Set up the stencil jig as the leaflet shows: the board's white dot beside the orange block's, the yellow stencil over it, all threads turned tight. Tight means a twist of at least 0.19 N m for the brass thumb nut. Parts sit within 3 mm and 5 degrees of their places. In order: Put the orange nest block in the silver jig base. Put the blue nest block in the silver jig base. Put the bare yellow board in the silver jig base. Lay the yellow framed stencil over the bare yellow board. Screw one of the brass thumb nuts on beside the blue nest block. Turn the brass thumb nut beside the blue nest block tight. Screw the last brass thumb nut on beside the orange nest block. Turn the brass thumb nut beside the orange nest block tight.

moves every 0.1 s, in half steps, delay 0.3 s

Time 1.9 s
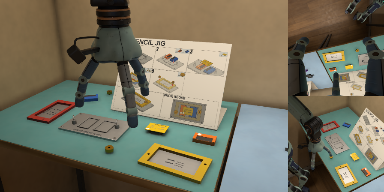C522 R487555371499600500463500593142t500418647i571541647m429541647e407461371

hold
B504503500
B513510500
B524518500
B533524500
B537527499
B534525499
B525519500
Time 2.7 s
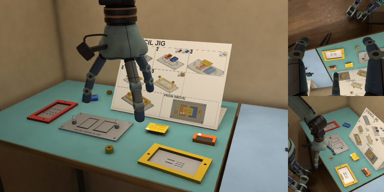C522 R493555380499600500463500593142t500418647i571541647m429541647e412461380

B512509500
hold
hold
hold
hold
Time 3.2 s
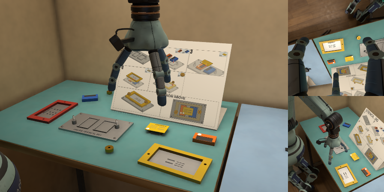C522 R501556393499600500463500593142t500418647i571541647m429541647e420461392

hold
hold
hold
hold
R503502502t500502500i498499500m502499500
